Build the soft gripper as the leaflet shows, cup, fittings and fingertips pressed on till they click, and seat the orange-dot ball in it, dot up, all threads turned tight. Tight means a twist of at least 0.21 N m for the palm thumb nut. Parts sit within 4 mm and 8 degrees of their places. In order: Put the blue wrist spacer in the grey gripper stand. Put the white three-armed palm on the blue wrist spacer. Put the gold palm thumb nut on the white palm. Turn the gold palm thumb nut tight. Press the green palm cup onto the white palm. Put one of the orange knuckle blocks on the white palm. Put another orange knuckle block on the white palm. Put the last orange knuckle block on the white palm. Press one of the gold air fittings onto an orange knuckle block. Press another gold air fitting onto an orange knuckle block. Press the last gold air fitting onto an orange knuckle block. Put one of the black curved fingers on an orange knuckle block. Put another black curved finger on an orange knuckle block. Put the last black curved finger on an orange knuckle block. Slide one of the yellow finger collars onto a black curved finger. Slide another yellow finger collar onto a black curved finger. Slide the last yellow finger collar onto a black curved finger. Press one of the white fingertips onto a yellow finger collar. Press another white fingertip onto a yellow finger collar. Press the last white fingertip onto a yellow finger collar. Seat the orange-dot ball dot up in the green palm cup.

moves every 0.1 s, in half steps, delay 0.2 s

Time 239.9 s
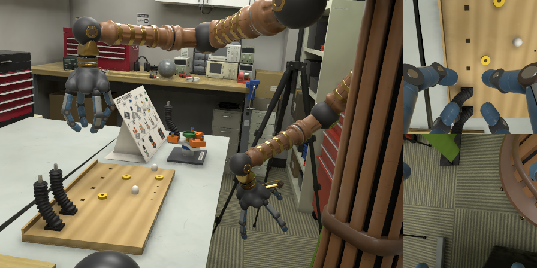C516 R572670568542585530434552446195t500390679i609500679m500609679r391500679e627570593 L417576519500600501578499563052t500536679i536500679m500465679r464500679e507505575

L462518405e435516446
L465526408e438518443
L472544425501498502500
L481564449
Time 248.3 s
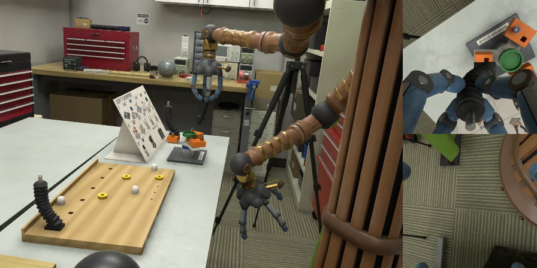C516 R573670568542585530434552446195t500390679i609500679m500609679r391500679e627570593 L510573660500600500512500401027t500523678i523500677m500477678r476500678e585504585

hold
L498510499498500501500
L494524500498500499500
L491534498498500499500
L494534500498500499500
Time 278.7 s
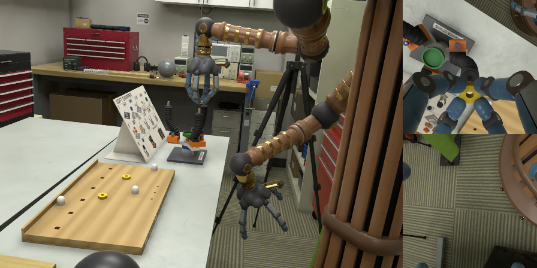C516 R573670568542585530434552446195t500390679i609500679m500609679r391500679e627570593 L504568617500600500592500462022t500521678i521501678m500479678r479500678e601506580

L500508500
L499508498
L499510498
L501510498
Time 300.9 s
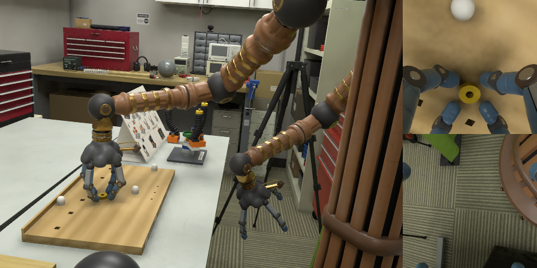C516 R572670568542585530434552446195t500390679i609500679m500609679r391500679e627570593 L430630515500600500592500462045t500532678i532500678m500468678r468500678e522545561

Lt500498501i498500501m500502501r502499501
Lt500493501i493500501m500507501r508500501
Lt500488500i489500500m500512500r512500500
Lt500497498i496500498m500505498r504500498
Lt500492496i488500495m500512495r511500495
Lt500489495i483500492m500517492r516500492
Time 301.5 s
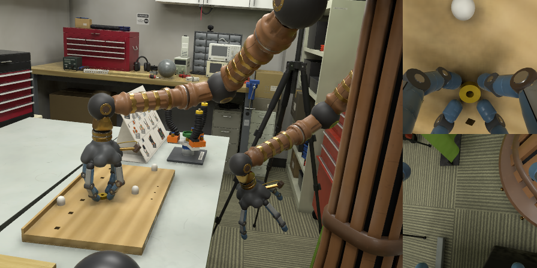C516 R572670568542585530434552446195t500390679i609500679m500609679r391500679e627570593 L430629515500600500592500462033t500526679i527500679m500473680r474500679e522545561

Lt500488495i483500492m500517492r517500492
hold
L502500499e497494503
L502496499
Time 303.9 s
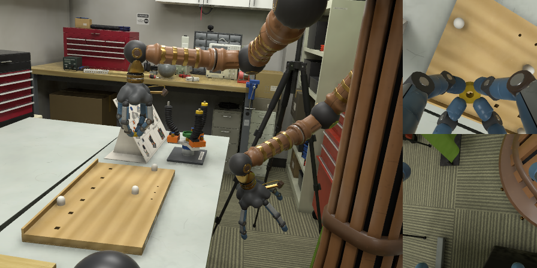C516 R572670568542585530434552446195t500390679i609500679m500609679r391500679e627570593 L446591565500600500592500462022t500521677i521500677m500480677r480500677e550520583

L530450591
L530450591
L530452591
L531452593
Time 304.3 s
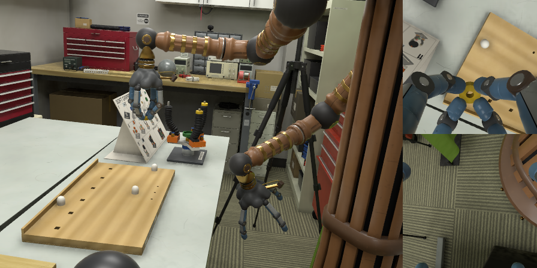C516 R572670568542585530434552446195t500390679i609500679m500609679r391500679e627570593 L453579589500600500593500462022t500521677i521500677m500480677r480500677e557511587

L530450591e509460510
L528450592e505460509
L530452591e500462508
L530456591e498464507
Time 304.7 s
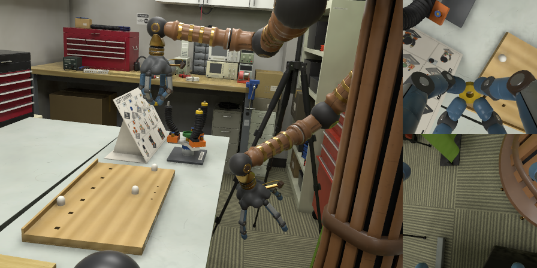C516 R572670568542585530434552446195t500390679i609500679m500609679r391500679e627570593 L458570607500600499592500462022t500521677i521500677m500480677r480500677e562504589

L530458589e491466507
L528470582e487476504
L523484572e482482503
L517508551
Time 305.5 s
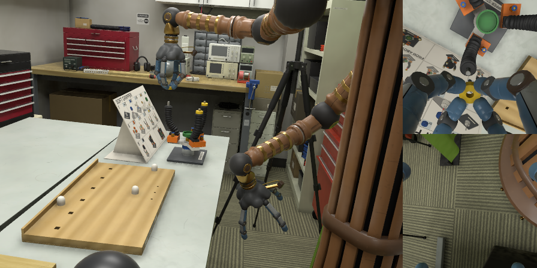C516 R572670568542585530434552446195t500390679i609500679m500609679r391500679e627570593 L469560643500600499592500462022t500521677i521500677m500480677r480500677e560494591

hold
hold
L501500498
hold
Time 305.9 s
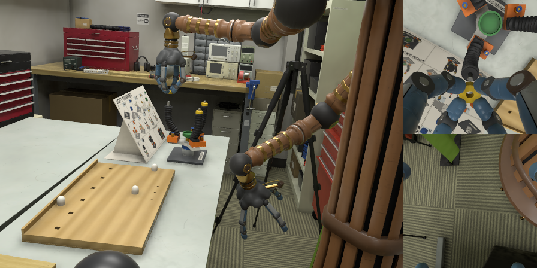C516 R572670568542585530434552446195t500390679i609500679m500609679r391500679e627570593 L469564643500600500592500462022t500521677i521500677m500480677r480500677e560496590

L501500496
L501500496
hold
hold
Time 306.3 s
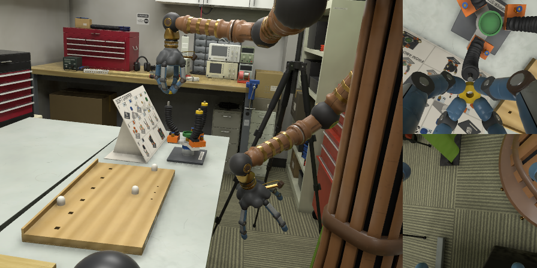C516 R572670568542585530434552446195t500390679i609500679m500609679r391500679e627570593 L469564643500600500592500462022t500521677i521500677m500480677r480500677e560497590

hold
L501502498
L501506498
L501508498
L501510498
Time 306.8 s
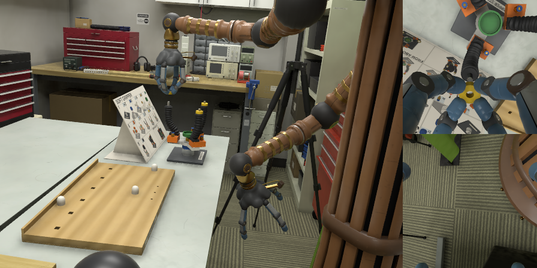C516 R572670568542585530434552446195t500390679i609500679m500609679r391500679e627570593 L469565643500600500592500462022t500521677i521500677m500480677r480500677e560497590

L501510498
L501508498
L501508498
L501508498
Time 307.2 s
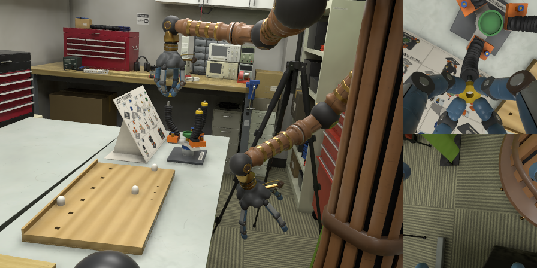C516 R572670568542585530434552446195t500390679i609500679m500609679r391500679e627570593 L469567643500600500592500462022t500521677i521500677m500480677r480500677e560498590

L501508498
L502508499
L502508499
L501508498
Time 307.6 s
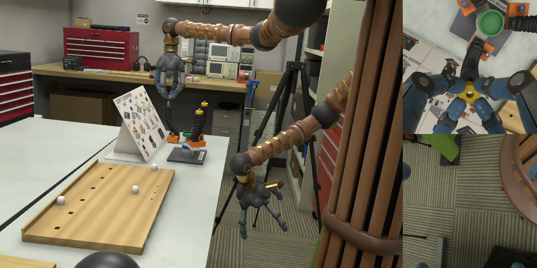C516 R572670568542585530434552446195t500390679i609500679m500609679r391500679e627570593 L469570643500600500592500462022t500521677i521500677m500480677r480500677e560500590

L501508498
L501508498
L501508498
L501510498e490498501
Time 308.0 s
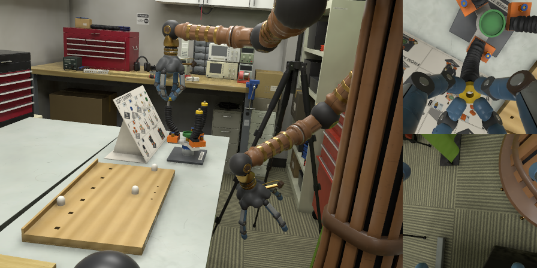C516 R572670568542585530434552446195t500390679i609500679m500609679r391500679e627570593 L469572643500600500592500462022t500521677i521500677m500480677r480500677e560501589

L501510498
L501508498
L501508498
L501508498
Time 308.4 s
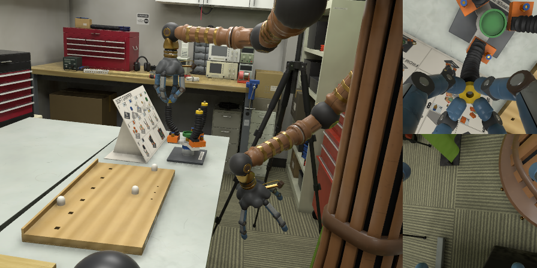C516 R572670568542585530434552446195t500390679i609500679m500609679r391500679e627570593 L469575643500600500592500462022t500521677i521500677m500480677r480500677e559501589

L501510498
L501510498
L502508499
L502508499
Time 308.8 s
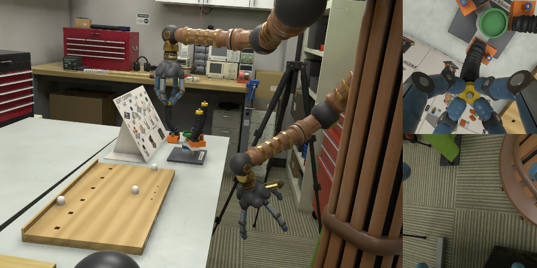C516 R572670568542585530434552446195t500390679i609500679m500609679r391500679e627570593 L469577643500600500592500462022t500521677i521500677m500480677r480500677e559503589

L501504498
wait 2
Lt500492496i489500495m500511494r511500495
Lt500497498i496500498m500504498r504500498
L501500498t500501500i501500500m500499500r499500500
Lt500501500i501500500m500499500r499500500
Lt500502500i502500500m500499500r498500500
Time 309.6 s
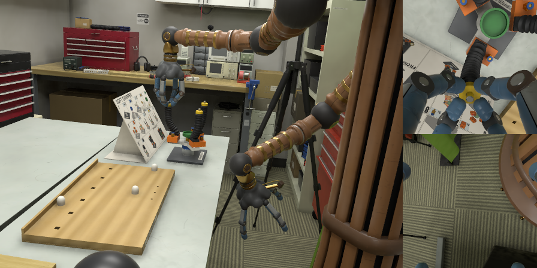C516 R572670568542585530434552446195t500390679i609500679m500609679r391500679e627570593 L469578643500600500592500462024t500522677i522499678m500478678r478500678e559503589

Lt500502500i502500500m500498500r498500500
Lt500506500i505500500m500494500r494500500
Lt500506501i506500501m500493501r494500501
Lr495500501
Lt500502501m500497501r497500501
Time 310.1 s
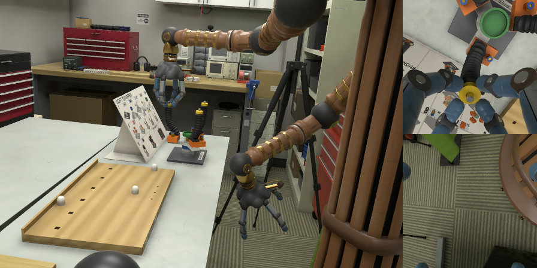C516 R572670568542585530434552446195t500390679i609500679m500609679r391500679e627570593 L469579643500600500592500462030t500525678i525499678m500475678r475500677e559504589

Li502500501
L501494498
L501490498t500501500m500499500r499500500
L502480499
L501468498
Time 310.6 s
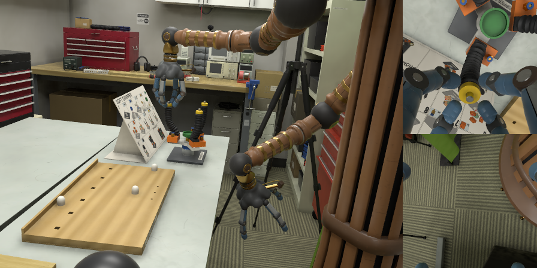C516 R572670568542585530434552446195t500390679i609500679m500609679r391500679e627570593 L469578643500600500592500462040t500530679i530499679m500470679r470500679e559504589

L501454489
L500448477
L498468449e513488502
L496498420
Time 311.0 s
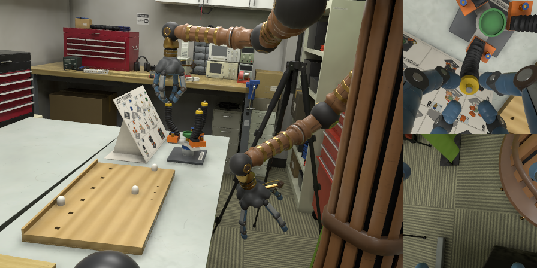C516 R572670568542585530434552446195t500390679i609500679m500609679r391500679e627570593 L469572642500600500592500462042t500531679i530499679m500469679r470500679e560501589

L494524406
L493540402
L493550402e511540488
L494552406e509536489
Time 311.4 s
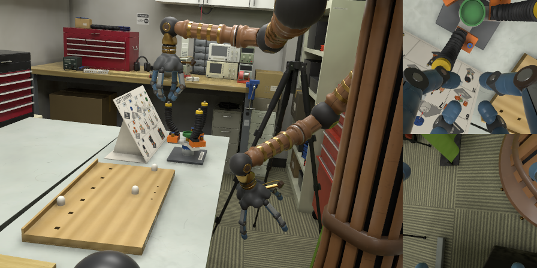C516 R573670568542585530434552446195t500390679i609500679m500609679r391500679e627570593 L468570627500600501592501462042t500531679i530499679m500469679r470500679e566502589

L495560410
L495568416
L494572421
L496574422e497548482
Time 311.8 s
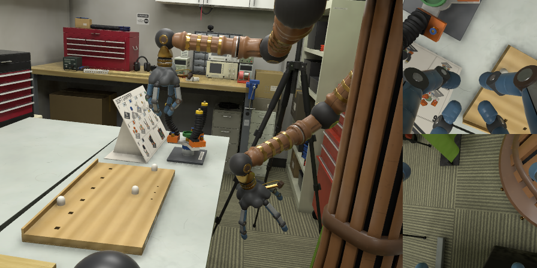C516 R572670568542585530434552446195t500390679i609500679m500609679r391500679e627570593 L467580609500600501592500462042t500531679i530499679m500469679r470500679e569512586

L497574426e494546481
L495574433e492548479
L496572443e491542482
L498566457
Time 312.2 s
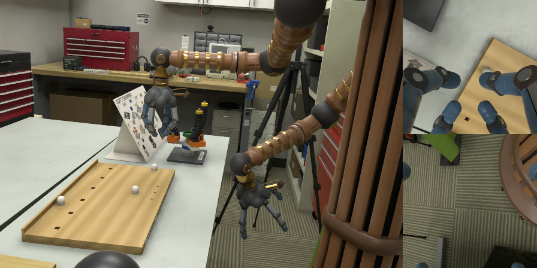C516 R572670568542585530434552446195t500390679i609500679m500609679r391500679e627570593 L465599590500600500592500462042t500531679i530499679m500469679r470500679e569523582

L500558473
L502550487
L501538496
L501526498
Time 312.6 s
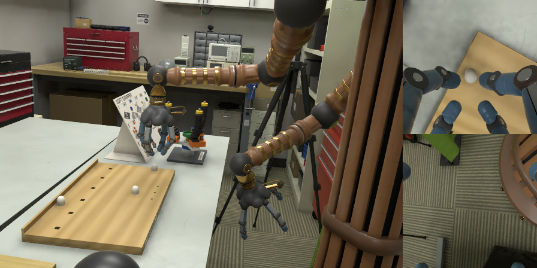C516 R572670568542585530434552446195t500390679i609500679m500609679r391500679e627570593 L464615580500600500592500462042t500531679i530499679m500469679r470500679e568531578

L501514498
hold
hold
hold
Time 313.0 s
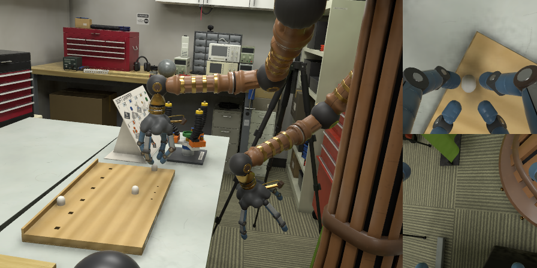C516 R572670568542585530434552446195t500390679i609500679m500609679r391500679e627570593 L464621579500600500592500462042t500531679i530499679m500469679r470500679e567535576

hold
L502496501
L502494501
hold
hold
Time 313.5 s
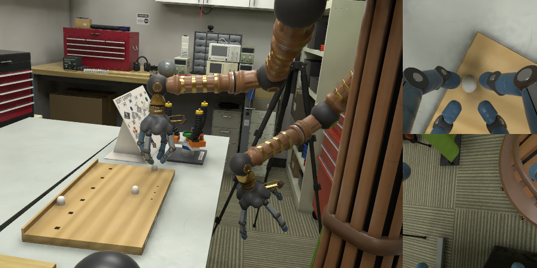C516 R572670568542585530434552446195t500390679i609500679m500609679r391500679e627570593 L464621579500600500592500462042t500531679i530499679m500469679r470500679e567535576

hold
L499510498
L499522498
L499528498
L499528498e493508496
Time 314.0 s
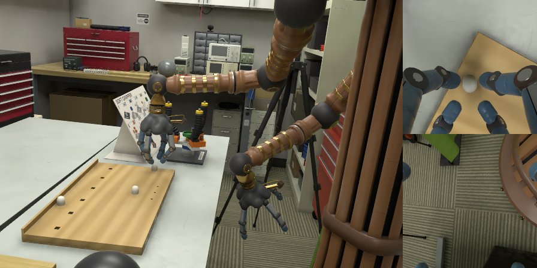C516 R572670568542585530434552446195t500390679i609500679m500609679r391500679e627570593 L464622580500600500592500462042t500531679i530499679m500469679r470500679e567535576

L501524498e493504498
L501518498
hold
hold
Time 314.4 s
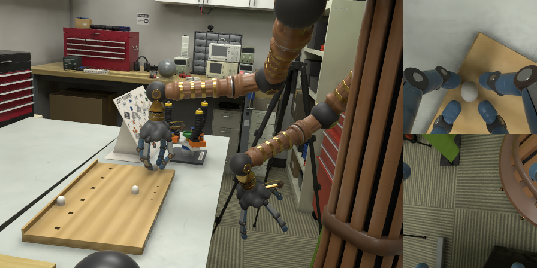C516 R572670568542585530434552446195t500390679i609500679m500609679r391500679e627570593 L464627579500600500592500462042t500531679i530499679m500469679r470500679e566537575

L502498499
hold
hold
hold
Lt500495500i494501500m500505500r505500500
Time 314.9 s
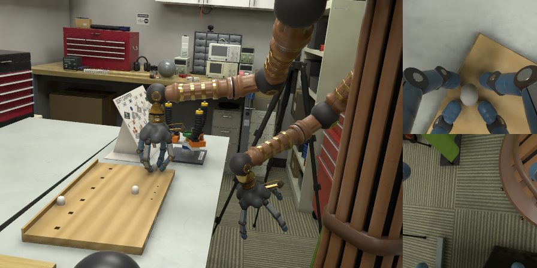C516 R572670568542585530434552446195t500390679i609500679m500609679r391500679e627570593 L464629579500600500592500462042t500531679i530499679m500469679r470500679e566537575

Lt500489500i488501500m500511500r510500500
Lt500488500i487500499m500512500r511500500
Lt500498499i495500498m500504499r503500499
Lt500492496i487500493m500513494r513500494
Lt500485492i478500487m500522487r522500487
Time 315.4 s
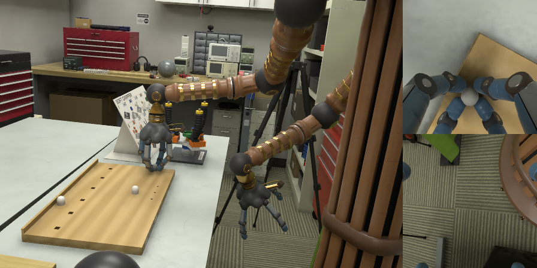C516 R572670568542585530434552446195t500390679i609500679m500609679r391500679e627570593 L464629579500600500592500462024t500521679i521500679m500478679r478500679e566537575

Lt500481490i472500483m500528483r528500483
hold
L502490499m500526483
L502474499
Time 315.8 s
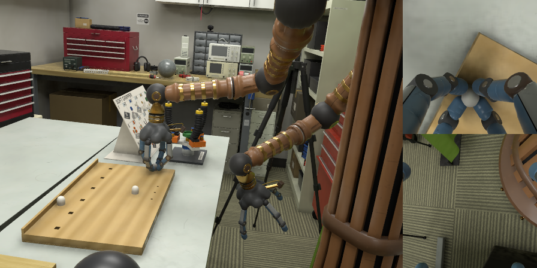C516 R572670568542585530434552446195t500390679i609500679m500609679r391500679e627570593 L464629579500600500592500462017t500518678i517500677m500481678r480500678e566537575

L501458504
L503446512
L504438522
L506432536e502460522
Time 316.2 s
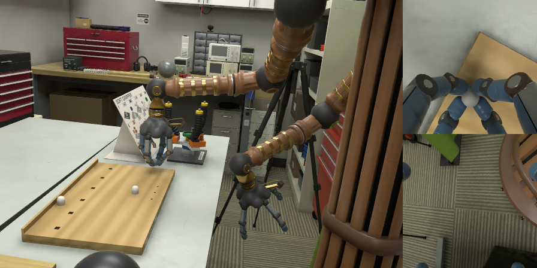C516 R572670568542585530434552446195t500390679i609500679m500609679r391500679e627570593 L464623580500600500592500462017t500518678i517500677m500481678r480500678e566536576

L506426548e503454524
L507420560e502454522
L508420564e500454521
L509422566e497454520
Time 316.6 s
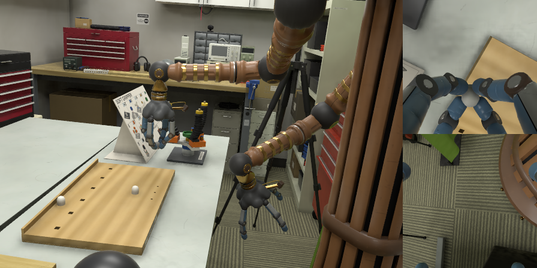C516 R572670568542585530434552446195t500390679i609500679m500609679r391500679e627570593 L464610588500600500592500462017t500518678i517500677m500481678r480500678e568527580

L507424569e493454519
L507424569e493452519
L509426568e490452517
L508426571e488452516
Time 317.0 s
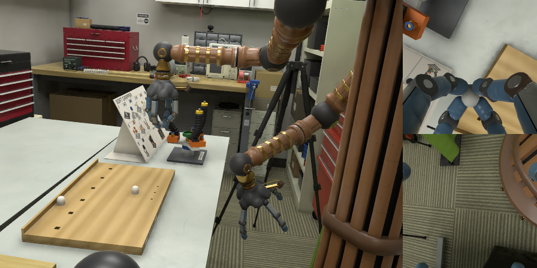C516 R572670568542585530434552446195t500390679i609500679m500609679r391500679e627570593 L466590605500600500592500462017t500518678i517500677m500481678r480500678e569517584

L508424571e485452515
L507424569e483452513
L507426569e481452512
L509430568e478454510
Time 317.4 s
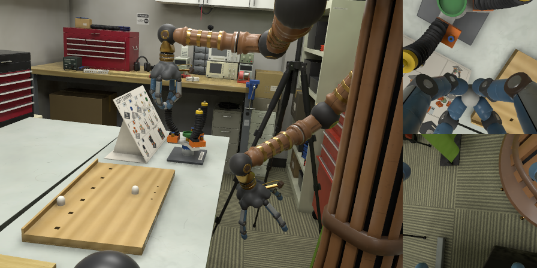C516 R572670568542585530434552446195t500390679i609500679m500609679r391500679e627570593 L468574621500600500592500462017t500518678i517500677m500481677r480500678e568506588

L509440566
L507450560
L506474548
L504504534
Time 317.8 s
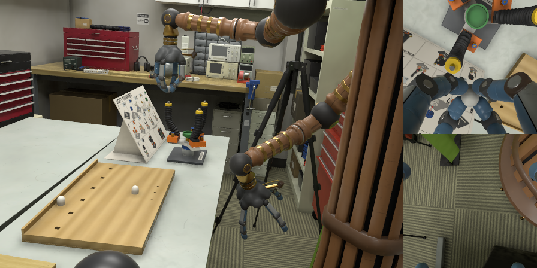C516 R572670568542585530434552446195t500390679i609500679m500609679r391500679e627570593 L469560636500600499593500462017t500518678i517500677m500481677r480500678e564496590

L503524518
L502526506
L502518499t500482489i474499483m500525484
hold
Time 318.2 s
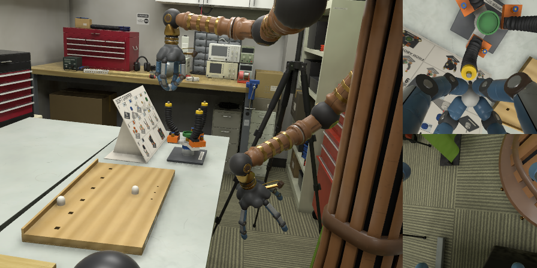C516 R572670568542585530434552446195t500390679i609500679m500609679r391500679e627570593 L470561643500600499592500462017t500518678i517500677m500481677r480500678e560495591

hold
hold
hold
L501500498
L501506498
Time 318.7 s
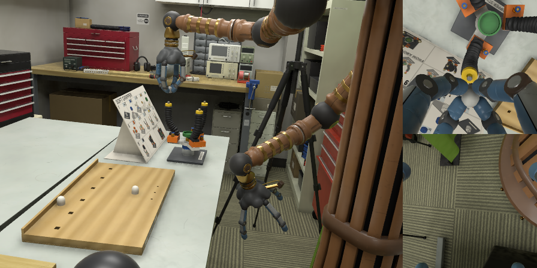C516 R572670568542585530434552446195t500390679i609500679m500609679r391500679e627570593 L470563643500600500592500462017t500518677i517500677m500481678r480500678e560496590

L501508498
L501508498
L501508498
L502510499
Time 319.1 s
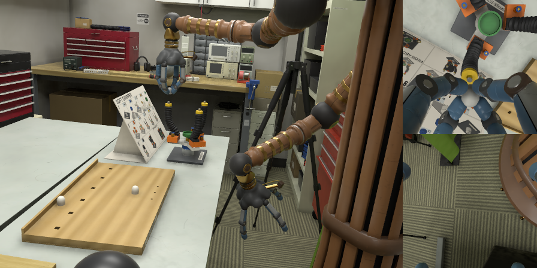C516 R572670568542585530434552446195t500390679i609500679m500609679r391500679e627570593 L470565643500600500592500462017t500518677i517500677m500481678r480500678e560497590

L502510499e490498501
L501508498
L501506498
L501508498
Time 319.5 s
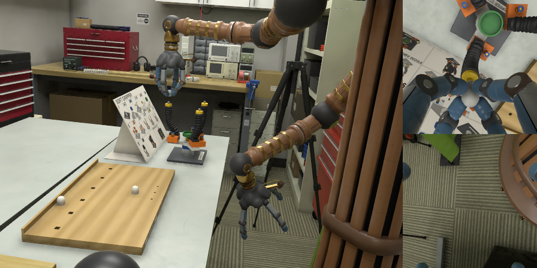C516 R572670568542585530434552446195t500390679i609500679m500609679r391500679e627570593 L470567643500600500592500462017t500518677i517500677m500481678r480500678e560498590

L501510498
L501510498
L502508499
L502506499
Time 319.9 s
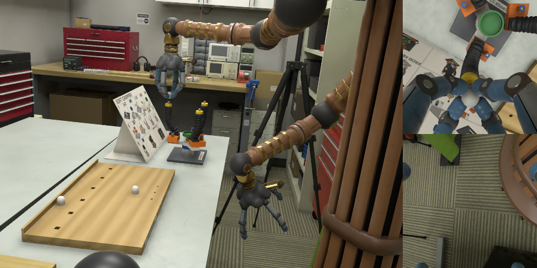C516 R572670568542585530434552446195t500390679i609500679m500609679r391500679e627570593 L470570643500600500592500462017t500518677i517500677m500481678r480500678e560499590

L502508499
L501508498
L501508498
L501508498r527499483
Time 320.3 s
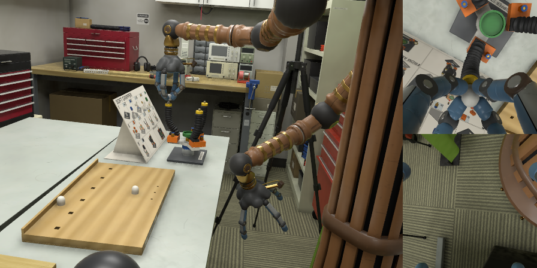C516 R572670568542585530434552446195t500390679i609500679m500609679r391500679e627570593 L470572643500600500592500462017t500518677i517500677m500481678r480500678e560500590

L501508498
L501508498
L501506498
hold
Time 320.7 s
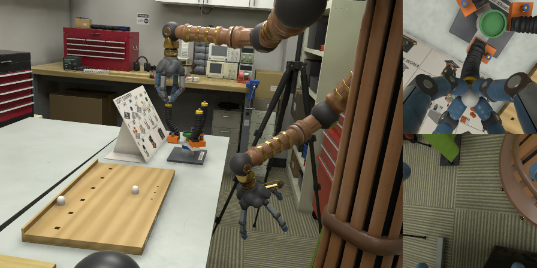C516 R572670568542585530434552446195t500390679i609500679m500609679r391500679e627570593 L470574643500600500592500462017t500518677i517500677m500481678r480500678e560501589

hold
L502504499
L502508499
L501510498
L503512497
L503514497
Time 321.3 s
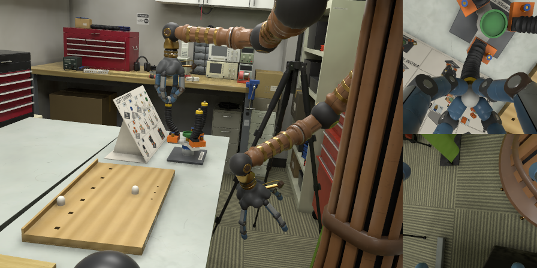C516 R572670568542585530434552446195t500390679i609500679m500609679r391500679e627570593 L469574643500600500592500462017t500518677i517500677m500481678r480500678e559502589

L503514497
L501516498
L502520499
L502516499
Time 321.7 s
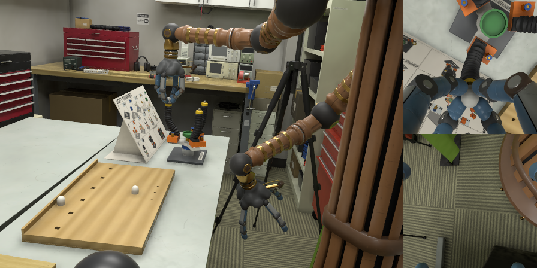C516 R573670568542585530434552446195t500390679i609500679m500609679r391500679e627570593 L469575643500600500592500462017t500518677i517500677m500481678r480499677e559502589

L503518497
L503522497
L503526497
L500500500500500500500
